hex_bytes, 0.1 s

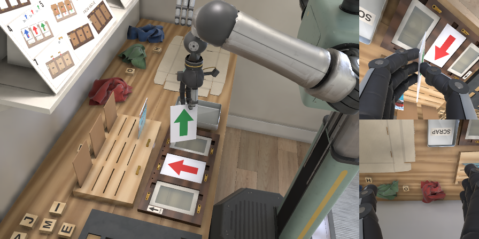R 68 555 1197, 0 100 0, -15 0 -99, 126, tips 0 -75 145, 23 74 147, 0 74 147, -23 74 147. L 97 755 893, 2 99 -14, 24 -14 -96, 0, tips 0 8 145, 23 -7 146, 0 -6 147, -23 -6 147. Base. Camera 963, 5 68 73, 100 -8 0

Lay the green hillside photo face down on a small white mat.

8008008008008008000008008008008008008008008008008008008008927DB8147A88685D6FFF800800800800800800800800800800800800800800800
